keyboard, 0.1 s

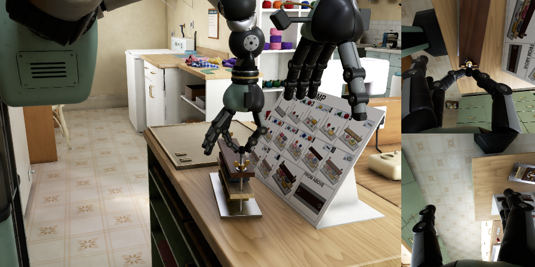R 192 119 588, 0 100 0, -30 0 95, 126, tips 0 -75 145, 23 74 147, 0 74 147, -23 74 147. L 94 283 855, -2 100 0, 100 2 8, 10, tips 0 16 145, 23 -80 144, 0 -11 147, -23 -79 145. Base. Camera 461, 0 28 96, 100 0 0

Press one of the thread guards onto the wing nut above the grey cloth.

L> d1 f2 x10
